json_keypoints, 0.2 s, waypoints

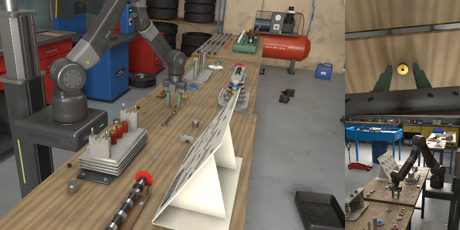R 410 347 833, 0 0 -100, 100 1 0, 42. Base. Camera 797 -1052 1400, -25 88 -40, 96 29 5
{"arm": {"points": [409.5, 347.8, 953.5, 378.8, 347.0, 833.5, 440.4, 347.5, 833.5]}, "base": [0.0, 0.0, 0.000]}

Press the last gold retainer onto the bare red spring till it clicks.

{"arm": {"points": [409.2, 348.5, 953.7, 398.4, 347.7, 833.7, 420.0, 347.9, 833.7]}, "base": [0.0, 0.1, 0.000]}
